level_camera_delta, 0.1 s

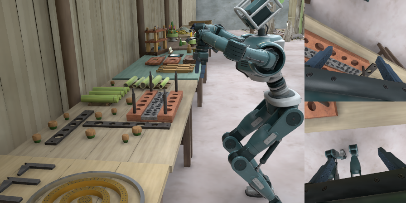R 302 380 2091, 0 100 0, 6 0 100, 110. L 241 385 1712, -12 99 -1, 10 0 -100, 110. Base. Camera 1350, -1 30 95, 100 5 0

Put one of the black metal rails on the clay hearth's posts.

R500500500500500500500 L483520451499492506500
